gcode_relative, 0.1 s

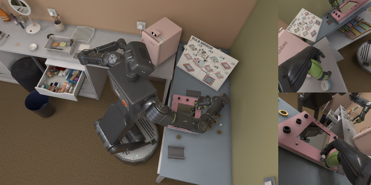R 460 -247 55, -3 4 -100, -65 76 5, 9, tips 15 33 124, 24 55 125, 6 58 125, -10 43 56, -22 42 51. L 254 340 137, -1 0 -100, -78 63 0, 37, tips 15 -12 124, 15 -82 125, 6 -44 74, -9 -41 66, -21 -39 60. Base. Camera -281 -530 1441, 27 41 -87, 84 -55 0

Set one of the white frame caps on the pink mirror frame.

T1 G91 G1 X0.0 Y0.0 Z0.0 A0.0 B0.0 C0.0 S19.4
T1 M100 (thumb) -0.1 -2.6 -0.1
T1 M100 (index) 0.5 4.7 0.0
T1 M100 (middle) 0.0 3.1 0.0
T1 M100 (ring) 0.1 -0.6 1.1
